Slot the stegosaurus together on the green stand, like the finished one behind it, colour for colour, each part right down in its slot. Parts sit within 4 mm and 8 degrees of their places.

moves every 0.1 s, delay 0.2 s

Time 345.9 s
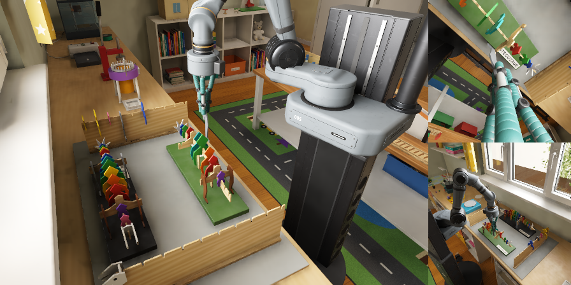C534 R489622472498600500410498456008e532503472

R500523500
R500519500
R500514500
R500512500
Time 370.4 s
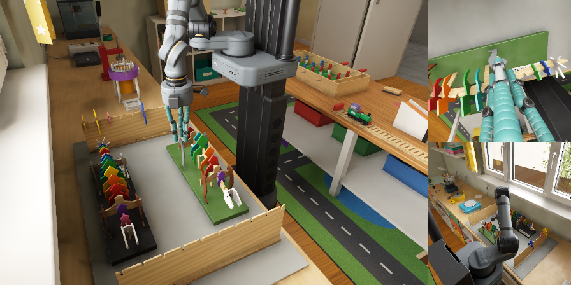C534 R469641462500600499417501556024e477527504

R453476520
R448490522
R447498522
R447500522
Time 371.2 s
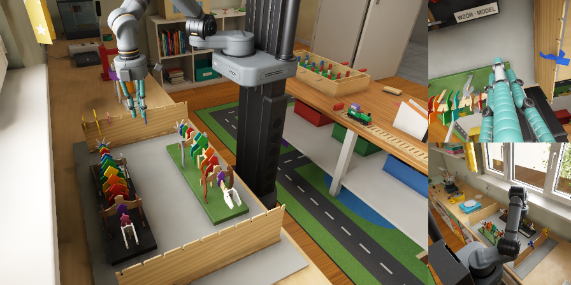C534 R428626479501600499417501556024e458521520

R448500521
R448500521
R447500521
R451502520
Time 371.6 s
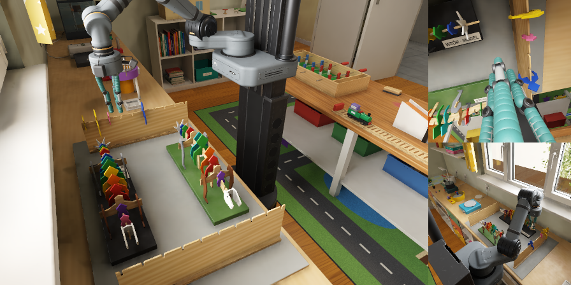C534 R405626488501600500417501556024e446526524

R458505517
R471512511
R485523506
R495525501
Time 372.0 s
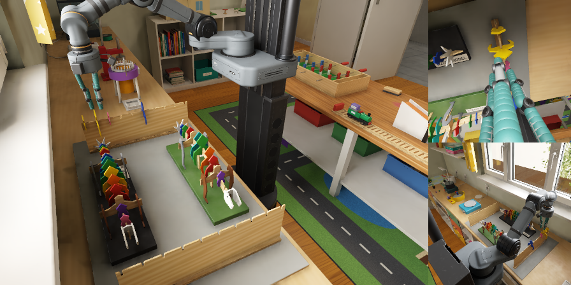C534 R386627497501600500417501556024e434535527

R499519499
R500510499
hold
hold
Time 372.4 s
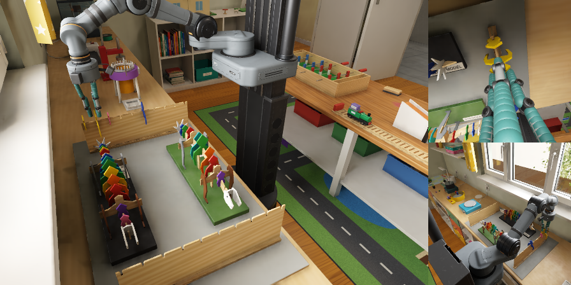C534 R383636498500600500417500556024e430542526

hold
R500500500499500500476
hold
hold
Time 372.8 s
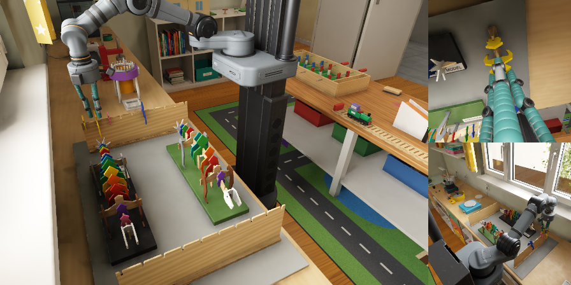C534 R383636497500600500417500556024e431542526

R499499500
hold
hold
hold
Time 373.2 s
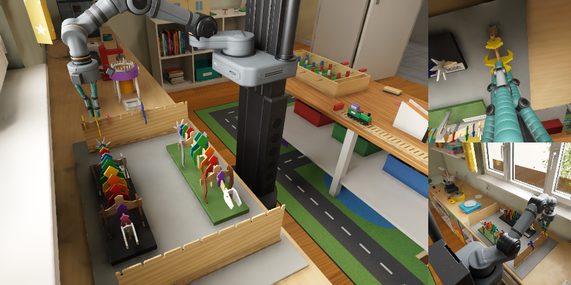C534 R383636497500600499417500556010e430541527

hold
hold
hold
R500496500
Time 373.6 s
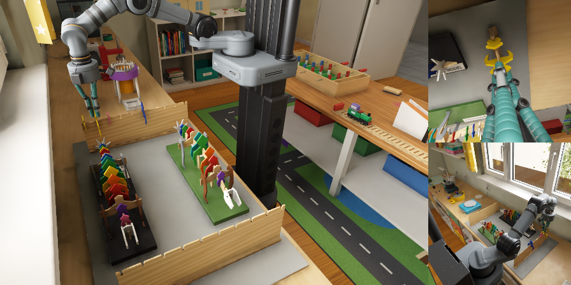C534 R383636497500600499417500556009e430541527

R500488500
R501474500
R501458500
R508446497501497500500
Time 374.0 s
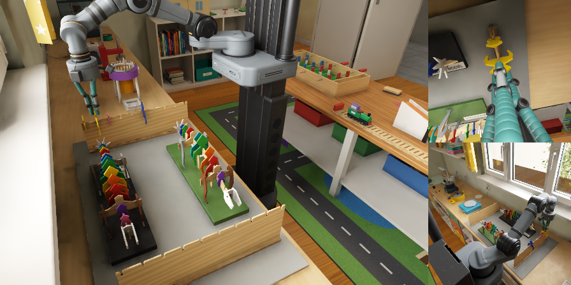C534 R383633498500600499417500556008e431540527

R519442491501492500500
R534448483501486500500e526473498
R549462475501480499500
R557477472501477499500
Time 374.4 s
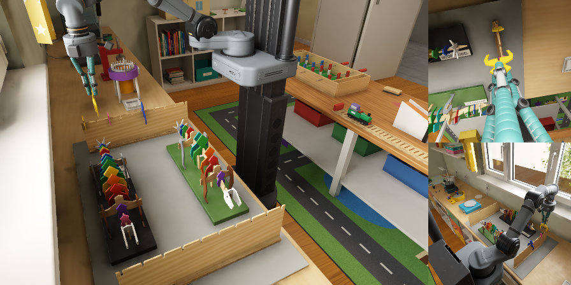C534 R388610495498600499413499549008e437530528

R559491470501476499500
R559499470501475499500
R559501470500475499500
R559500470500475499500
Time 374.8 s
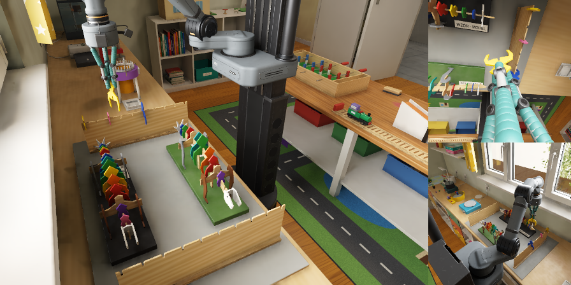C534 R412602483499600500401499517008e451519526

R558500470500475499500
R558500470500476499500
R558500470500476499500
R558500471500476499500
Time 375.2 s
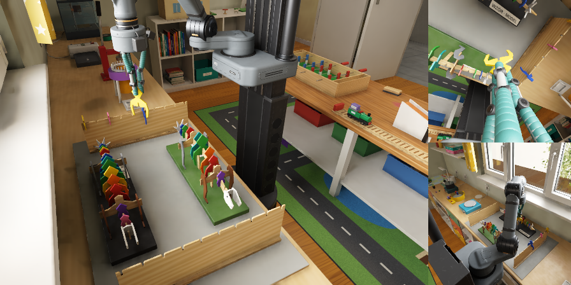C534 R437602470499600499402499479008e464515521

R558500471500476500500
R557500471500476500500
R557500470500475499500
R555501471500476499500
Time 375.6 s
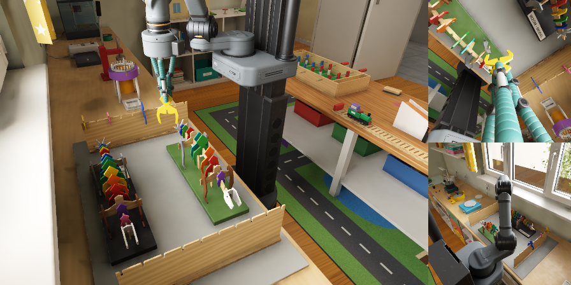C534 R460602458499600499414499450008e476513514

R551504473500479499500
R541507479499483499500
R524509488499490500500
R510507495499496500500
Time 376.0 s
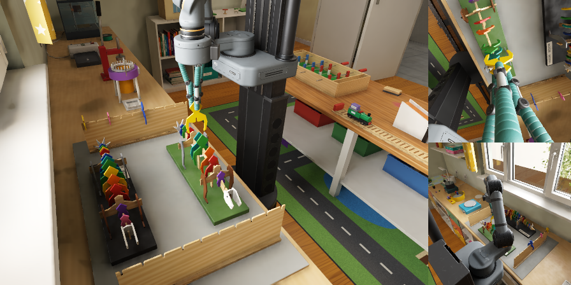C534 R486603445500600500439500421008e487515503

hold
R499501500
hold
R500500500
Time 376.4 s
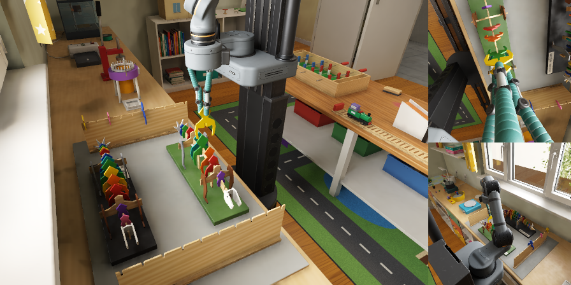C534 R490605443500600499444499417008e491517500

R500504500
R500513500
R500524501501500499500
R500532501e496516494
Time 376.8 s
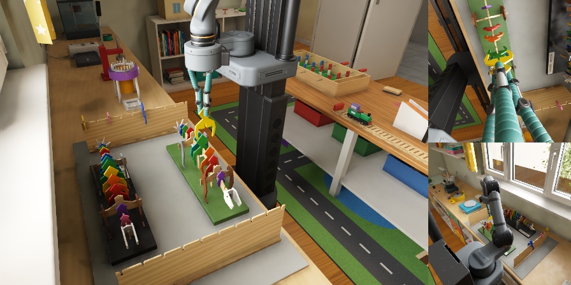C534 R490607443500600499444499417008e491517500

R500534500e497517493
R500533500
R500527500
R500522500
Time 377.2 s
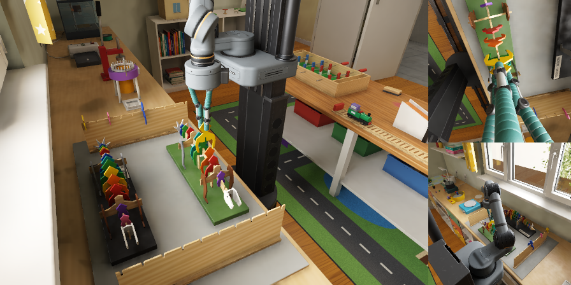C534 R490620443501600501444501417008e490523497

R500517500
R500515500
R500514500
R500514500
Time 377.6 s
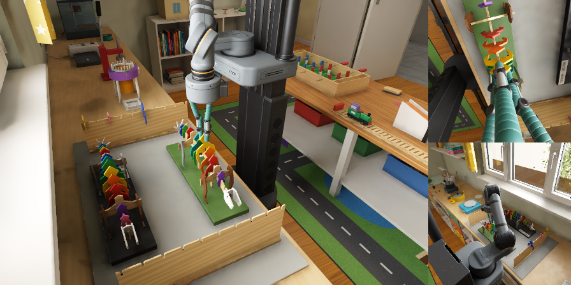C534 R490629443501600500444501417008e490527494

R500513501
R500510500
R499506500
R500503500
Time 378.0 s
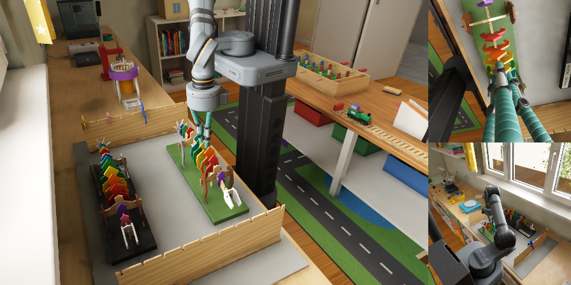C534 R490635443501600500444500417008e490530493

hold
hold
R500501500500500500512
hold
hold
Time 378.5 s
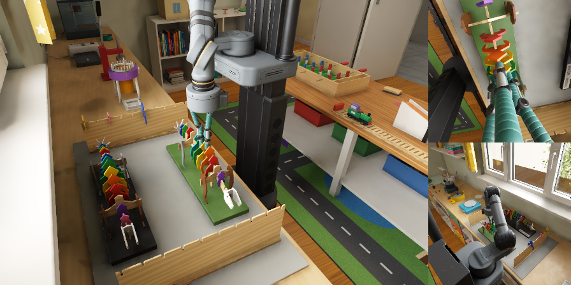C534 R490636443501600500444500417008e490531492

hold
hold
hold
R500496500
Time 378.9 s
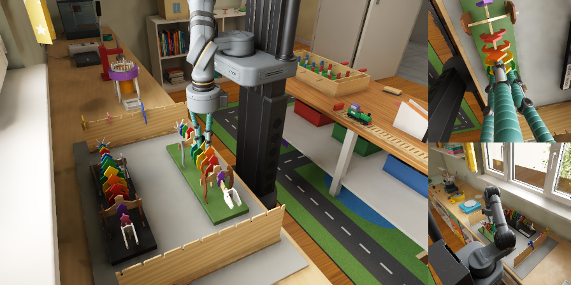C534 R490637443501600500444500417020e490531492

R500489500
R499480500
R497470501
R487471505500501500500
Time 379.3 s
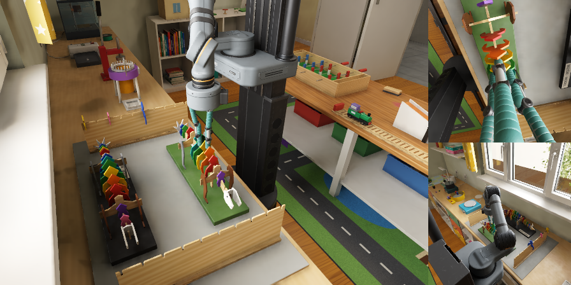C534 R490633443501600500444500417020e490529493

R473481511500503500500
R456492518500506500500
R445497523500507500500
R440499525500507500500
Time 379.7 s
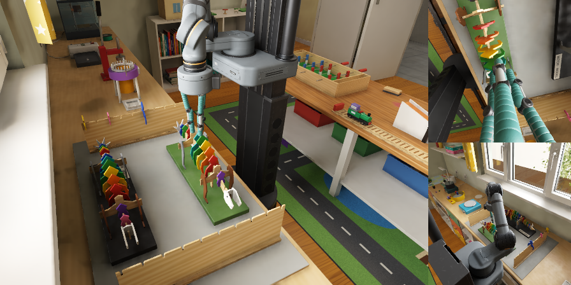C534 R485624445501600499442500418020e486524498

R440500525500507501500
R441501525500508501500
R440500525500508501500
R440500525500508501500
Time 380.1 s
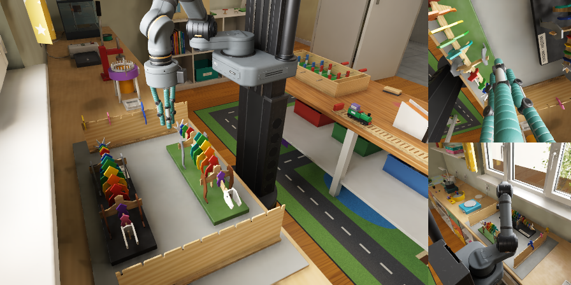C534 R459623455500600499434499425020e473522506

R440500525500508501500
R439500524500508501500
R440500524500507501500
R440500524499507501500
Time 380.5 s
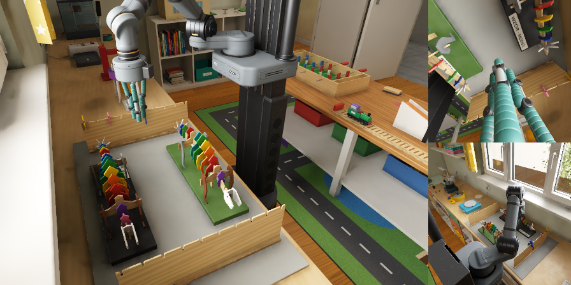C534 R430623468500600499424499435020e460523513

R440500525499508502500
R439500525500508502500
R439500525500508501500
R439502523500507501500
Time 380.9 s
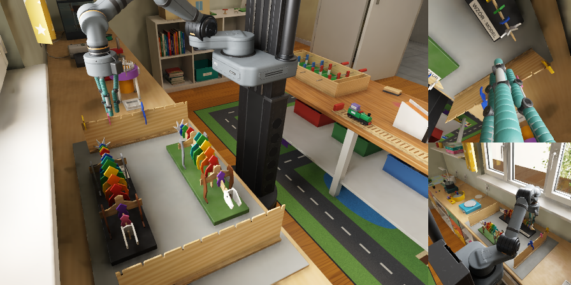C534 R404623479498600498417498444020e447528518

R441504523500507502500
R452511519500506502500
R466523513500504502500
R481531505500502502500
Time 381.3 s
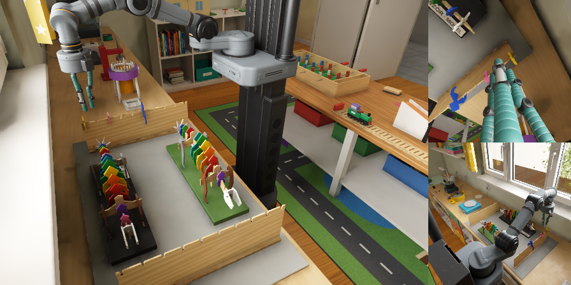C534 R381623488498600498412498452020e432541520

R492532501
R498525499
R500515498
R500507499
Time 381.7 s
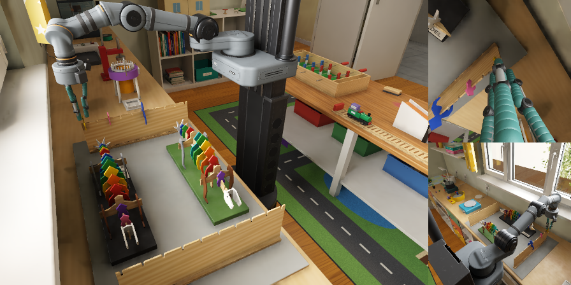C534 R372637492497600499410497456020e426554520

R500503499
hold
hold
R500500500
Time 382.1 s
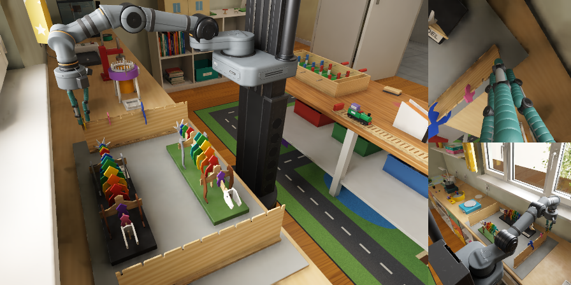C534 R372640492496600499411496456020e426555520

hold
R500500500500501500480
hold
hold
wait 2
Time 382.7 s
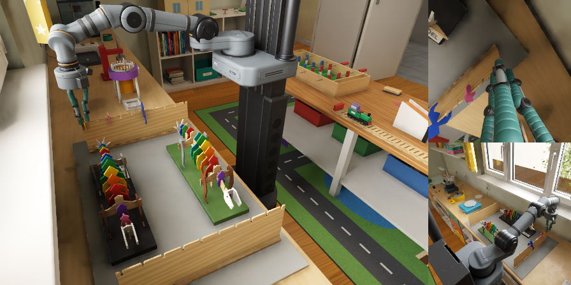C534 R372640492496600499410496456014e426555520

hold
hold
hold
R500497500
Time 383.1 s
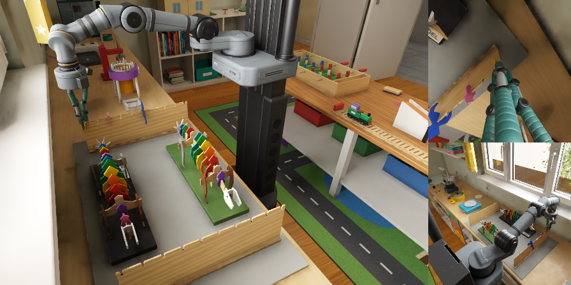C534 R372640492496600499410496456009e426555520

R500493500
R500486500
R500477500
R505472500500498499500
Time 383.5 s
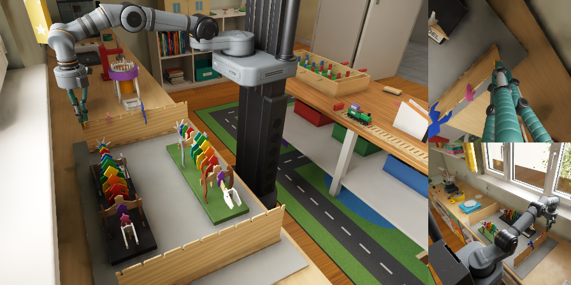C534 R372638492496600499410496456008e426554520

R514474499500494499500e508479506
R527480497500488499500e516467509
R544488495500481499500e526458510
R557495492500475499500e532459509
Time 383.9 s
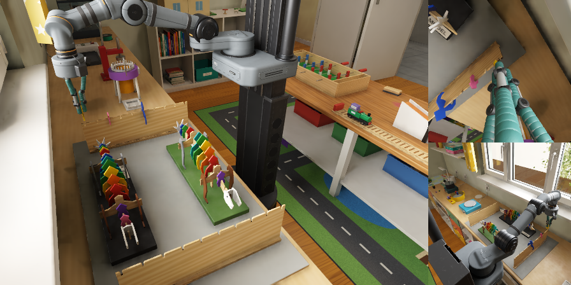C534 R374628491496600498412496453008e428548521

R564499491501472499500e535466507
R566500492501472499500
R566501492501472498500
R565500492501471498500
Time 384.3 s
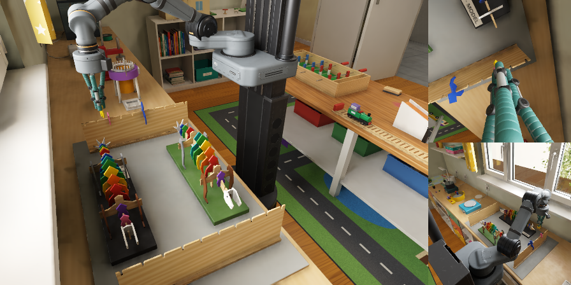C534 R393625489496600497429496429008e441530525

R565501492502471498500
R565501492502471499500
R565500491501471499500
R564500491501472499500
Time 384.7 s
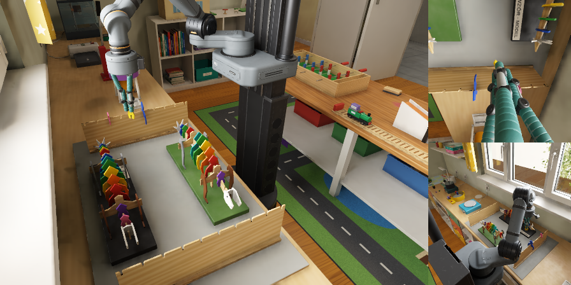C534 R424625484498600498470497405008e456521527

R564500491501472499500
R562500491501472499500
R558501492501474499500
R546501493501480499500
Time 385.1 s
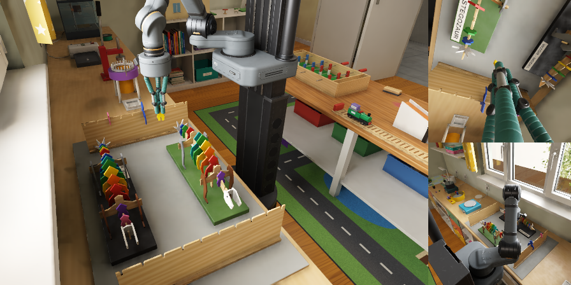C534 R453625480499600498513499401008e471515525

R528501496501488499500
R512500499501494499500
R503500500500498499500
hold
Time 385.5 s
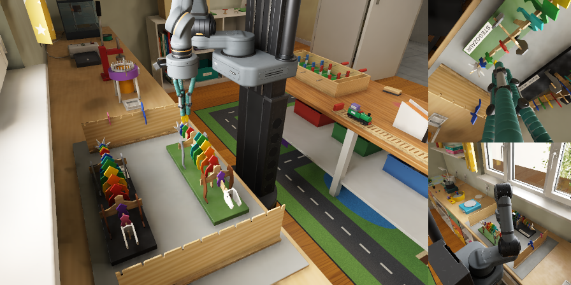C534 R472625478499600500542500409008e480513522

hold
hold
R500507499
R500514500
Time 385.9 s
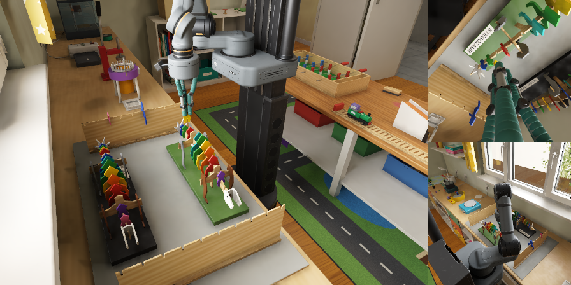C534 R473625478500600499544500410008e480513522

R500520500
R500522500e498514491
R500519500
R500515500
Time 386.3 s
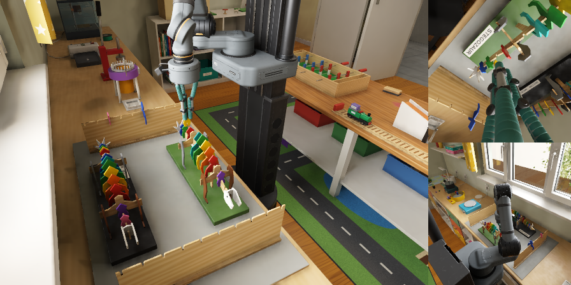C534 R473630477500600500544500410008e480515519

R500513500
R500513500
R500514500
R500514500
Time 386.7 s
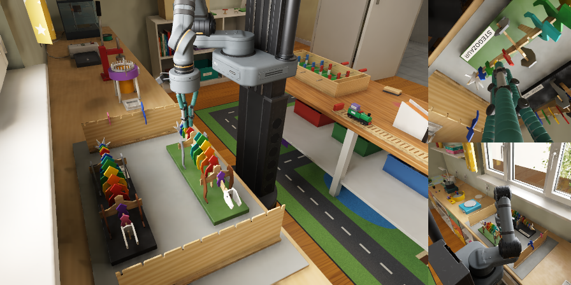C534 R473638477500600500544500410008e479520516

R500512500
R500508500
R500504500
hold
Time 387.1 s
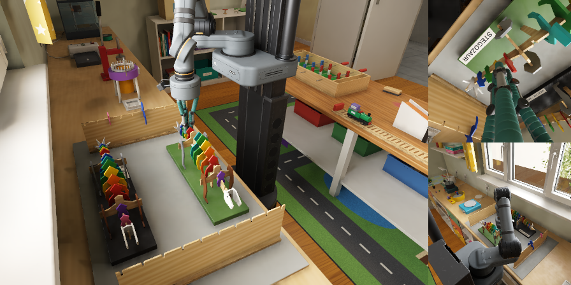C534 R473644477500600500544500410008e479523513

hold
R499501500500500500512
hold
hold
hold
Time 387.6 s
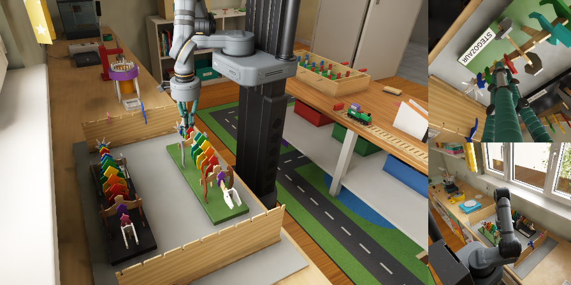C534 R473645477500600499544500410009e479524513

hold
hold
R500494500
R500485500
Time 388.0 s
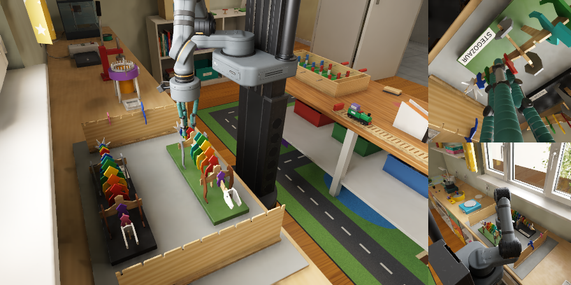C534 R473645477500600499544500410020e479524513

R499472501500501500500
R497459502500503500500
R490460508501509500500
R481475516501518500500
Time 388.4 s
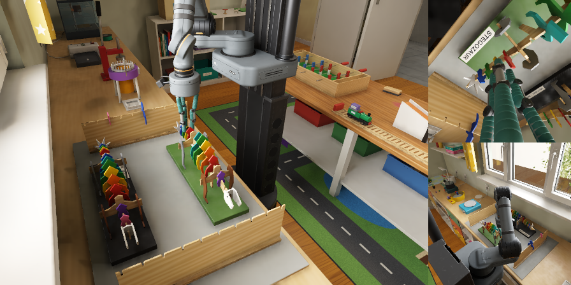C534 R473638478500600499543499410020e479520517

R472490522500525500500
R467497525500529500500
R466500527500531500500
R466501527500531500500
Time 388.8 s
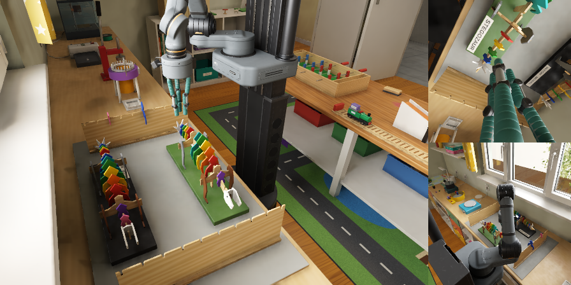C534 R465626484499600499521499402020e476513527

R466500527501531500500
R465500527501531500500
R465500526500531500500
R466500526500531500500
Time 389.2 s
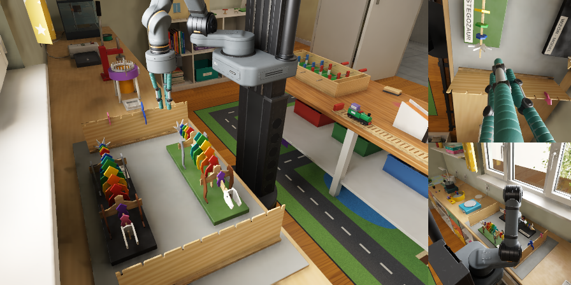C534 R451626495500600499474499403020e469512535

R466500527500530500500
R466500527500530501500
R469502524501528501500e487506515
R473506521501525500500
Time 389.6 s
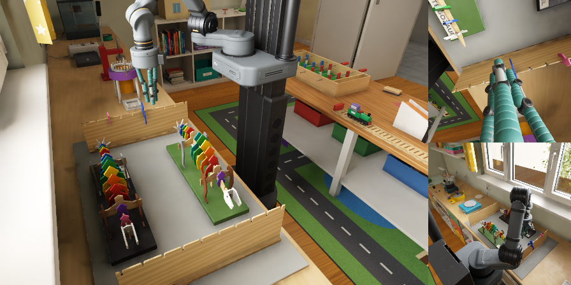C534 R435626507501600499434500425020e462513542

R481515515500517500500
R490526507500509501500
R497528502
R500520499
